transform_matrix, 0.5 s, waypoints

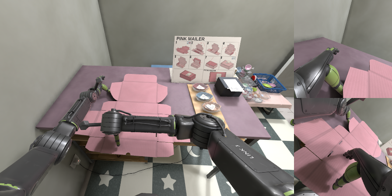R 389 151 821, -9 -1 -100, 99 12 -9, 96, tips 15 -10 124, 21 104 125, 3 103 124, -13 105 121, -28 103 103. L 733 279 820, 60 -56 -58, -75 -63 -17, 96, tips 15 36 106, 21 -130 107, 4 -130 108, -13 -131 104, -31 -125 83. Base. Head 3 46. Camera 75 5 1369, 71 3 -70, 5 -100 0
right matrix: -0.116 0.989 -0.090 0.389 0.993 0.116 -0.013 0.151 -0.002 -0.091 -0.996 0.821; gripper: 0.096; thumb: 0.015 -0.010 0.124; index: 0.021 0.104 0.125; middle: 0.003 0.103 0.124; ring: -0.013 0.105 0.121; little: -0.028 0.103 0.103
left matrix: 0.269 -0.754 0.598 0.733 -0.539 -0.633 -0.556 0.279 0.798 -0.173 -0.577 0.820; gripper: 0.096; thumb: 0.015 0.036 0.106; index: 0.021 -0.130 0.107; middle: 0.004 -0.130 0.108; ring: -0.013 -0.131 0.104; little: -0.031 -0.125 0.083
base: 0.000 0.000 0.000
head: 0.050 0.800

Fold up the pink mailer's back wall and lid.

right matrix: -0.118 0.986 -0.122 0.386 0.993 0.117 -0.014 0.148 0.001 -0.123 -0.992 0.808; thumb: 0.016 -0.009 0.124; middle: 0.004 0.105 0.126
left matrix: 0.211 -0.812 0.545 0.723 -0.519 -0.565 -0.641 0.252 0.828 -0.147 -0.541 0.849; ring: -0.013 -0.130 0.105; little: -0.031 -0.126 0.084
base: 0.001 -0.001 0.000
head: 0.055 0.801
